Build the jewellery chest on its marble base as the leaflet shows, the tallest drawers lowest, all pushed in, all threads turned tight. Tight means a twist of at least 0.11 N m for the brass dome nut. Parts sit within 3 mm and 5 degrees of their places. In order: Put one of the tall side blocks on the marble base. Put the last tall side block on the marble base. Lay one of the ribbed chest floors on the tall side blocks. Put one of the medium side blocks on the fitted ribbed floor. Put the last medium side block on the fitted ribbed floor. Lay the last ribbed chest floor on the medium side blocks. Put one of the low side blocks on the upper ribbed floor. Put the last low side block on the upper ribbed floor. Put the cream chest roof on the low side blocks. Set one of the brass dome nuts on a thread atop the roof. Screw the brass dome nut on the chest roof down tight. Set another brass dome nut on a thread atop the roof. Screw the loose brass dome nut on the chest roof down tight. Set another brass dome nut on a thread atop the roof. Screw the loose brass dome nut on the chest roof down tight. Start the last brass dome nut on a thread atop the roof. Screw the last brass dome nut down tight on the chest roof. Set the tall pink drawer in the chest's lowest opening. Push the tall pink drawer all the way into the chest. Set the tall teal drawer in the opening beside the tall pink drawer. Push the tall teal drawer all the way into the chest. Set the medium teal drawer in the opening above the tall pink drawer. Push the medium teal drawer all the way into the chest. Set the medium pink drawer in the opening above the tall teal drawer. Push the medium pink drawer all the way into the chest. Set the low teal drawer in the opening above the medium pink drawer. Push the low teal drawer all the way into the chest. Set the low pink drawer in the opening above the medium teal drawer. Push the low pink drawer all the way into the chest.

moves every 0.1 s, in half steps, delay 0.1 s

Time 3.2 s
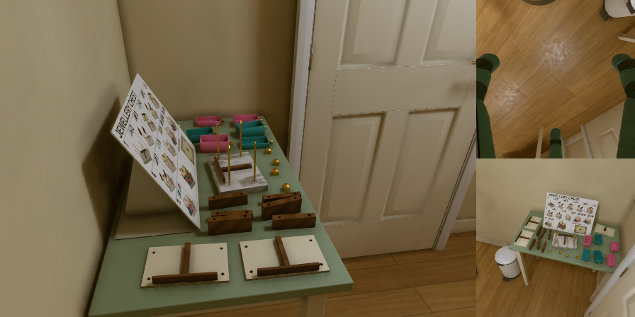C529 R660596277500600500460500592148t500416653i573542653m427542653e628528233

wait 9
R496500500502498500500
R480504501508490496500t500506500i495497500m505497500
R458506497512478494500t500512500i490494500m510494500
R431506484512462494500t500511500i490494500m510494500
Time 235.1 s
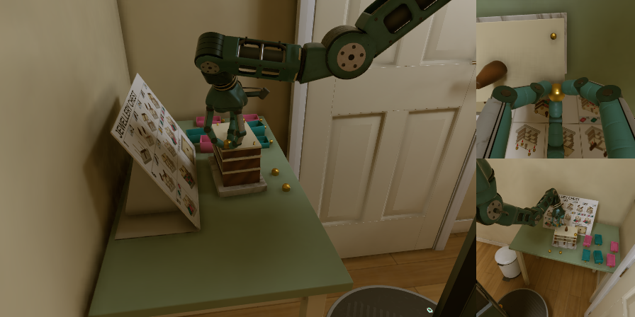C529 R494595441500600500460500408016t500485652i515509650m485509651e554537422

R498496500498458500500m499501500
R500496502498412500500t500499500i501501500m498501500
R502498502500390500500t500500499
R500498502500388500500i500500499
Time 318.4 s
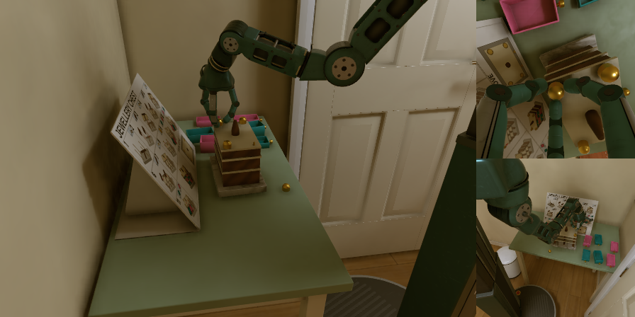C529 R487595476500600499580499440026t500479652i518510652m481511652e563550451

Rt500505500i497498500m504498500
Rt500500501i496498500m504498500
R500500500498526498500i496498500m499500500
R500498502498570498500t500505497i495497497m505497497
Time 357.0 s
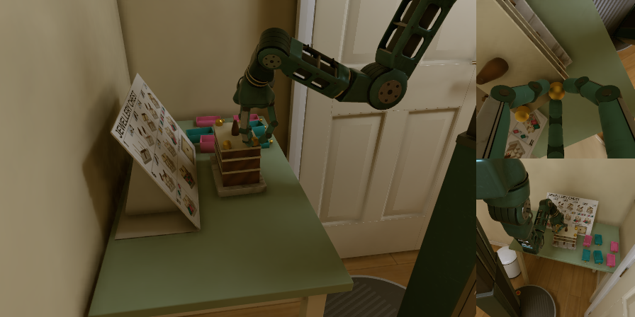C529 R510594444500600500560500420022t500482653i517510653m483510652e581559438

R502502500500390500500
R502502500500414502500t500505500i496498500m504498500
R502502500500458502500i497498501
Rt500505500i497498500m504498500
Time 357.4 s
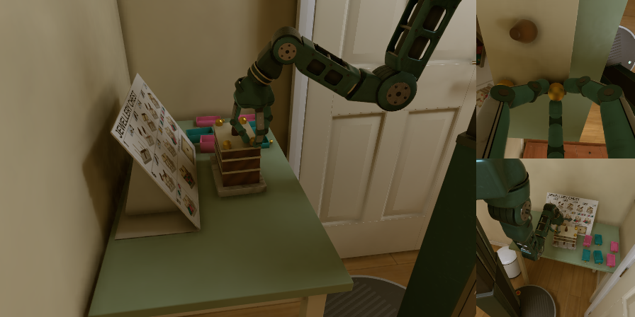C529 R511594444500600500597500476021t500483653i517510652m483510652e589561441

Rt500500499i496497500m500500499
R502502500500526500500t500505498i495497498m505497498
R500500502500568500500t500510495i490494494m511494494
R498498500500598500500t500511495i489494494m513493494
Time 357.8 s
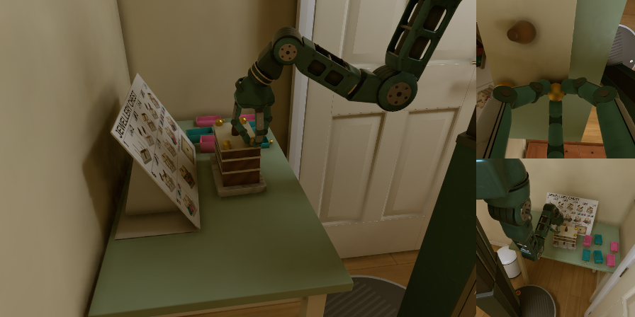C529 R511595444500600500593500464017t500484653i515509653m484509652e589561441

R498498500500608500500t500512495i488493494m514492493
R500498500500610500500t500512495i487492493m515491492
R500500498500610500500t500513493i485491491m517490490
R500500498500586500500t500507497i492496496m509495496
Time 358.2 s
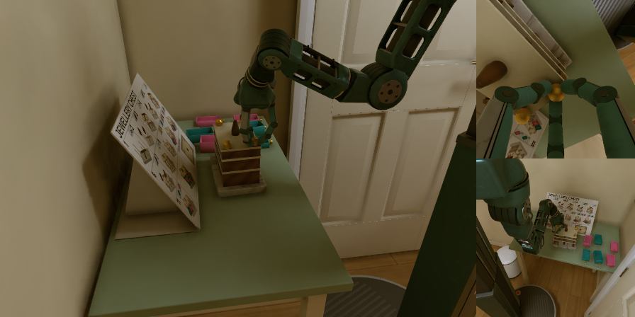C529 R511595444500600499540500408015t500486652i514508652m485509652e581559438

R500498498500544500500t500499500i501500500m500500501
R498498498500488498500m499501500
R496498500500432498500t500498500i501501500m499501500
R498496500500400500500t500499499i501501499m498501499
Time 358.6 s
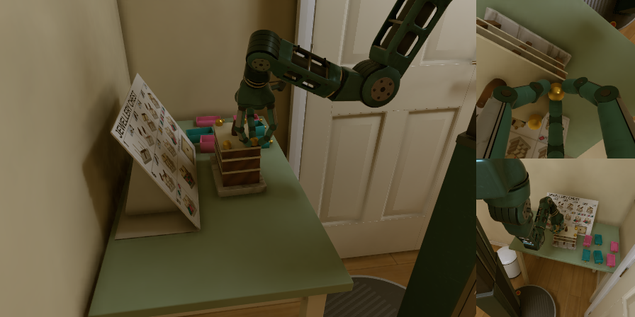C529 R511595444500600500525500403019t500483653i516509652m484509653e576557436

R498496500500390502500t500498499i502501499m497502499
R500500500500390502500t500497500i502501500m498501500
R502502500500390500500t500498500i502501500
R504502500500416500500t500505500m503498500
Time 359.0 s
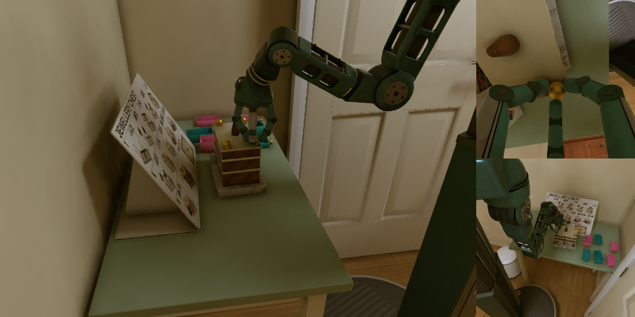C529 R510594444500600500581500442024t500481652i518511652m482511652e586560439

R502502502500458502500t500505500m504498500
Rt500505500m504498500
R502502500t500501499m500500501
Rt500505498i494497498m506496497
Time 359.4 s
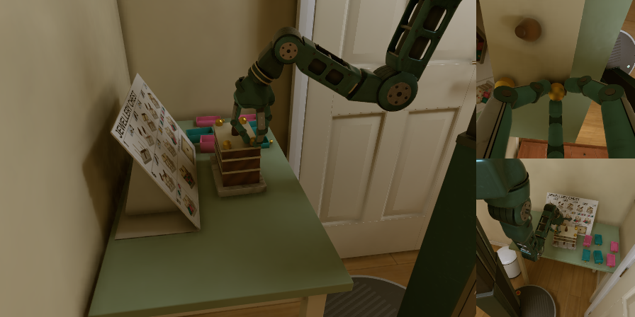C529 R511594444500600500597500477021t500484653i519511652m484509653e589561441

Rt500510495i488493495m512493493
hold
R502500500500526498500t500511495i490494495m513493493
R500498502500568498500t500512494i489494494m514492492
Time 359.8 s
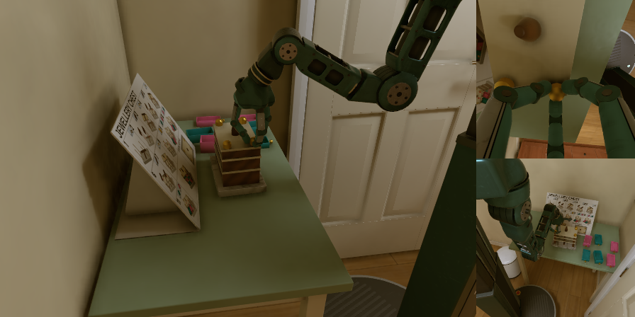C529 R511595444500600500597500475016t500485652i515509651m485509652e589561441

R500496502500598500500
R500496502500610500500
R502498500500610500500m514491492
R502500498500610500500
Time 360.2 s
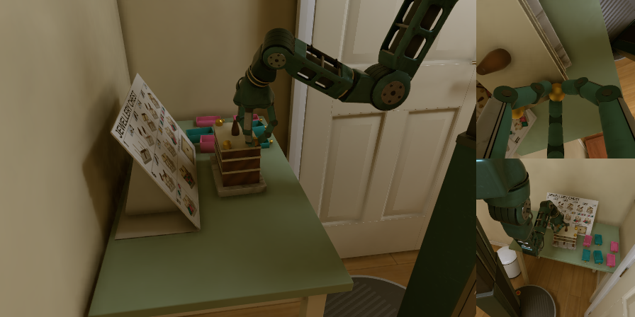C529 R511595444500600499558499418016t500486652i515509651m485508652e584560438

R502500498502586500500t500506497i494497497m507495496
R502498498502542500500t500500501i500500501m499500500
R500498498500488498500t500499500i501500500
R500496500498432498500t500499500i501501500m499501500
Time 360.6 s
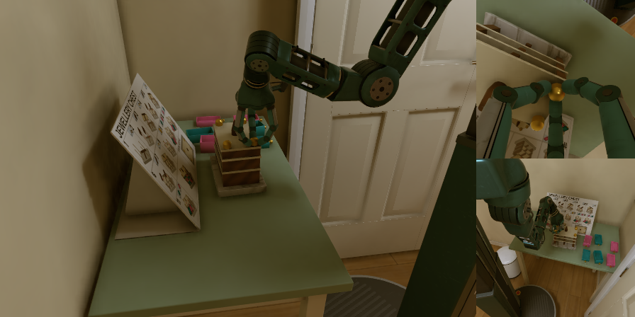C529 R511595444499600500513500401018t500484653i516509651m484509652e576557436

R498496502498400500500t500499499i502501499m498501500
R498498502500390502500t500499499
R500500500500390502500t500499499
R502502498500390500500t500498500
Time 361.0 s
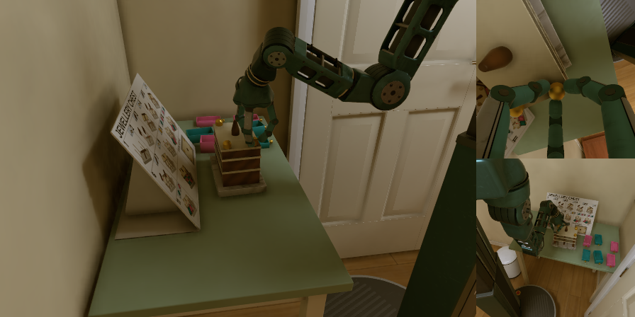C529 R510594444501600499575499434022t500482652i518510651m483510652e583560438

R502502500500416502500t500503501i499500502m503498501
R502502500500458502500
Rt500504500m504498500
R502502500t500499499i496498500m501499499
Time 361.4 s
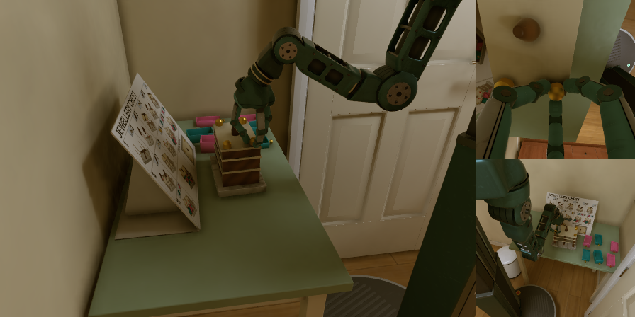C529 R511595444500600500597500477020t500483653i518510652m484509653e589561441

R502500500500526500500t500499499i496498500
R500498502500568498500i496498500
R496498502500598500500t500503499i498499499m503498499
R496498502500608500500t500508497i493496496m510494496
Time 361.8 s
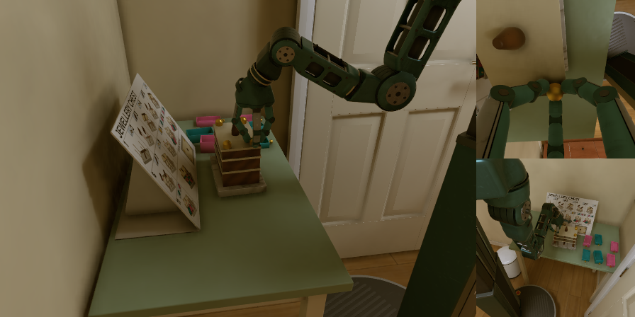C529 R511595444501600499585499447019t500482652i515509653m484509653e588561440

R500500500500610500500t500512495i486492492m516491492
R500502498502610500500t500512494i484491490m518490490
R500500498502586500500t500506497i492495496m508495496
R500500498500542500500t500499500i501500500m499501500
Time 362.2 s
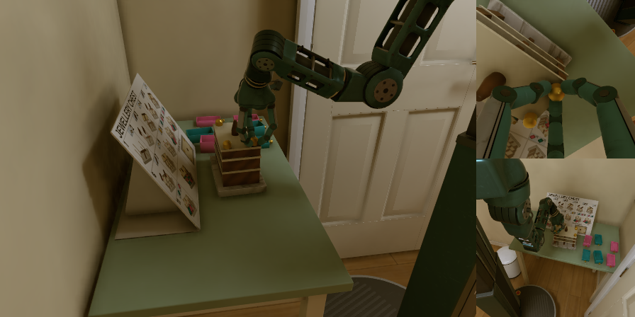C529 R511595444500600500523500403016t500485652i514508652m486508652e578558437

R500498500500488500500t500498500i501501500m498501500
R498496500500434498500t500498500i502501500m497501500
R498496500500400498500t500498500i502501500m497501500
R498498502500390500500t500497500i502501500m497502500
